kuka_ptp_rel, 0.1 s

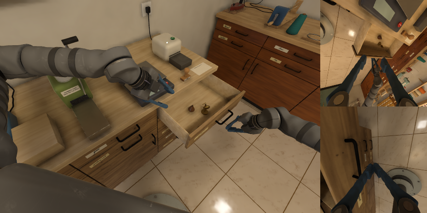R joints 58 53 -86 88 -114 51 -130, 573 -259 731, 26 35 -90, -44 -79 -43, 0. L joints 89 54 -92 133 -131 66 -44, 471 85 998, 38 -46 -80, 82 -22 52, 47. Camera 93 18 1421, 61 15 -78, 24 -97 0

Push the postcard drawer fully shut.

R: PTP_REL {A1 0.43, A2 -1.66, A3 -0.06, A4 -1.31, A5 -0.30, A6 0.41, A7 0.33}
R: GRIP(0.7)
